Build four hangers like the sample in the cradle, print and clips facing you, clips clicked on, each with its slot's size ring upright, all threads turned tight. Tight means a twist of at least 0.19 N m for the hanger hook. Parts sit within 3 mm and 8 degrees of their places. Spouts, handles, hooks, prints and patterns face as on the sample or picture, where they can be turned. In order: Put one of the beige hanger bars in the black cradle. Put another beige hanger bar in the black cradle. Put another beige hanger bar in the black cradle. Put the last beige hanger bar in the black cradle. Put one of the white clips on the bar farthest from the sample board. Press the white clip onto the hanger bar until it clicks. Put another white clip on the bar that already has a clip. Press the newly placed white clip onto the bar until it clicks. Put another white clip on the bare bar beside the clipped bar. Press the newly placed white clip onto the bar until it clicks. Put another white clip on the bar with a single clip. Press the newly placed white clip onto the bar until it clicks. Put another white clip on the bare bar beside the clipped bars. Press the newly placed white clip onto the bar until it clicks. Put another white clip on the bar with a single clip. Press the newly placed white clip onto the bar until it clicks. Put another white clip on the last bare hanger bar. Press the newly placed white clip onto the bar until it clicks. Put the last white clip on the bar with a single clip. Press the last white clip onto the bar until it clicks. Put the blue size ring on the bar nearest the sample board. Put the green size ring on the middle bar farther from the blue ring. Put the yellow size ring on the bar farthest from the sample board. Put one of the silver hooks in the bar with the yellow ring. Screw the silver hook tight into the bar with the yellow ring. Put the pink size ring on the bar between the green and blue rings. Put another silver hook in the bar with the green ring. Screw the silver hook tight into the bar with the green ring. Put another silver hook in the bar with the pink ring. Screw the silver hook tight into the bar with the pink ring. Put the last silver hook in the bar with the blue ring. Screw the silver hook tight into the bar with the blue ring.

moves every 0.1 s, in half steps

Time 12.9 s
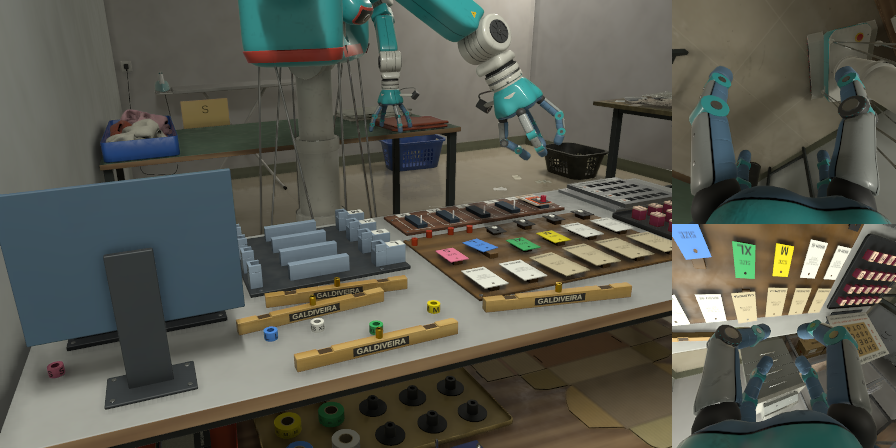C519 R583555495543589487584455469044t500471623i528500623m500528623r472500623e502465495 L541580725500600500534500406126t500573623i573500623m500427623r427500623e534474775

R359550439514532547500e443520479
R372532458514526543500e450512485
R386522477515518537500e457508488
R403512484517514530500e463502491
R420510493516510525500e469502494
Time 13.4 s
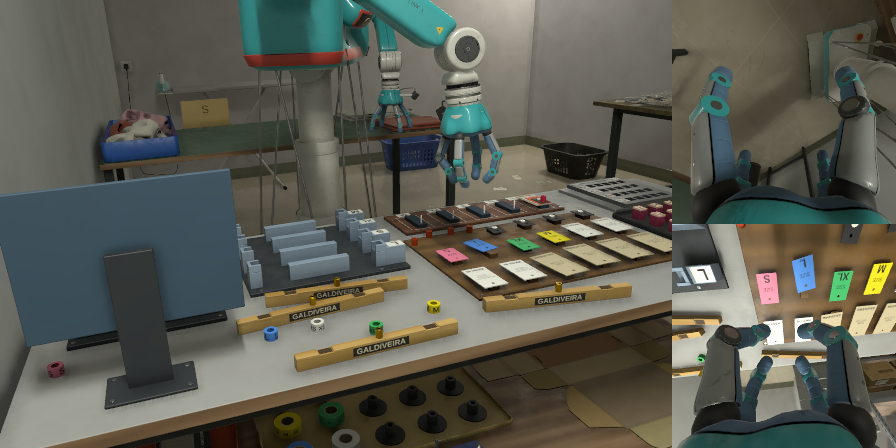C519 R551563486508600495585491449044t500471623i528500623m500528623r472500623e489468491 L542579725500600500534500406126t500573623i573500623m500427623r427500623e534474776

R442502495511508518500e480500496
R460502499508506512500e486500497
R480498500505504507500e494500499
Re500502500
hold
